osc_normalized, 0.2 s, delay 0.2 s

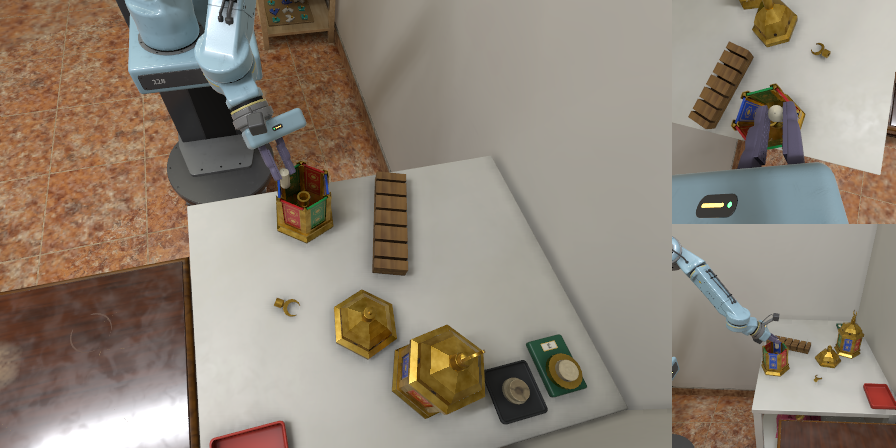R 638 198 181, 72 25 -65, 33 -94 0, 16. Camera 1030 180 707, -45 15 -88, 24 97 5

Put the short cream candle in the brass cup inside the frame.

[-0.002, 0.028, -0.026, 0.010, 0.001, 0.012, 0.71]
